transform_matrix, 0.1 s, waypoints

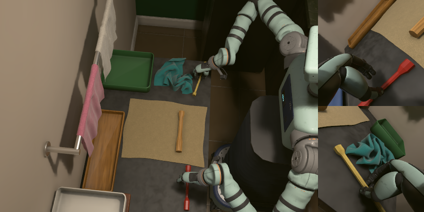R 397 -265 12, 0 0 -100, 100 -4 0, 4, tips 17 29 104, 18 47 105, 4 45 104. L 428 264 54, 0 -1 -100, -100 -1 0, 29, tips 13 -19 104, 18 -60 105, 4 -60 105. Base. Camera 530 671 1471, 3 -46 -89, -100 -9 2
right matrix: 0.037 0.999 0.003 0.397 0.999 -0.037 0.002 -0.265 0.002 0.003 -1.000 0.012; gripper: 0.004; thumb: 0.017 0.029 0.104; index: 0.018 0.047 0.105; middle: 0.004 0.045 0.104
left matrix: 0.010 -1.000 0.001 0.428 -1.000 -0.010 -0.007 0.264 0.007 -0.001 -1.000 0.054; gripper: 0.029; thumb: 0.013 -0.019 0.104; index: 0.018 -0.060 0.105; middle: 0.004 -0.060 0.105
base: 0.000 0.000 0.000

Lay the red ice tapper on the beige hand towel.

right matrix: 0.038 0.999 0.002 0.398 0.999 -0.038 0.002 -0.266 0.002 0.002 -1.000 0.013; gripper: 0.000; thumb: 0.018 0.039 0.101; index: 0.017 0.041 0.103; middle: 0.003 0.042 0.103
left matrix: 0.011 -1.000 0.001 0.423 -1.000 -0.011 -0.003 0.287 0.003 -0.001 -1.000 0.036; gripper: 0.028
base: 0.001 0.000 0.000
